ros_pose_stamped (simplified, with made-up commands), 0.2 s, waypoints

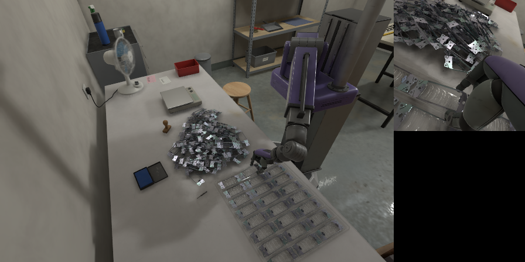R 414 318 31, 30 5 -95, 17 -99 0, 17, tips 14 20 122, 15 71 123, 6 33 78, -8 29 70, -18 31 63. Base. Camera 753 825 819, -12 -73 -68, -97 24 -9
pose: {position: {x: 0.4137, y: 0.3175, z: 0.0309}, orientation: {x: -0.984, y: -0.086, z: -0.153, w: 0.014}}
gripper: {position: 0.0168}
thumb: {thumb_x: 0.0141, thumb_y: 0.0201, thumb_z: 0.1221}
index: {index_x: 0.0149, index_y: 0.0706, index_z: 0.1231}
middle: {middle_x: 0.0064, middle_y: 0.0333, middle_z: 0.0784}
ring: {ring_x: -0.0083, ring_y: 0.0294, ring_z: 0.0701}
little: {little_x: -0.0179, little_y: 0.0307, little_z: 0.0627}
base: {forward: 0.0000, left: 0.0000, turn_left: 0.000}

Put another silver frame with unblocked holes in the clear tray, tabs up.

pose: {position: {x: 0.4138, y: 0.3173, z: 0.0321}, orientation: {x: -0.984, y: -0.086, z: -0.153, w: 0.014}}
gripper: {position: 0.0172}
thumb: {thumb_x: 0.0140, thumb_y: 0.0198, thumb_z: 0.1219}
index: {index_x: 0.0149, index_y: 0.0713, index_z: 0.1231}
middle: {middle_x: 0.0062, middle_y: 0.0333, middle_z: 0.0776}
ring: {ring_x: -0.0084, ring_y: 0.0294, ring_z: 0.0702}
little: {little_x: -0.0169, little_y: 0.0307, little_z: 0.0627}
